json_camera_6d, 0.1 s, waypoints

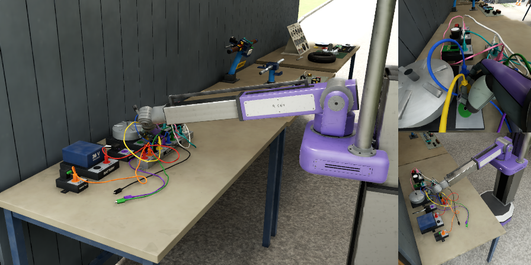R -256 24 2021, -52 59 62, 70 -12 70, 0, tips 19 37 104, 19 59 102, 7 32 70, -8 28 63, -17 31 56. Base. Camera 805, 1 -93 -37
{"arm": {"position": [-0.256, 0.024, 2.021], "rotation": [-0.486, -0.798, 0.355, 0.703, -0.116, 0.702], "gripper": 0.000, "thumb": [0.019, 0.037, 0.104], "index": [0.019, 0.059, 0.102], "middle": [0.007, 0.032, 0.070], "ring": [-0.008, 0.028, 0.063], "little": [-0.017, 0.031, 0.056]}, "base": [0.000, 0.000, 0.000]}

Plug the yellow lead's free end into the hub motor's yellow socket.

{"arm": {"position": [-0.256, 0.021, 2.020], "rotation": [-0.484, -0.799, 0.357, 0.703, -0.113, 0.702], "gripper": 0.000, "thumb": [0.022, 0.064, 0.082], "index": [0.025, 0.035, 0.082], "middle": [0.007, 0.032, 0.070], "ring": [-0.008, 0.028, 0.062], "little": [-0.016, 0.031, 0.056]}, "base": [0.000, -0.001, 0.000]}
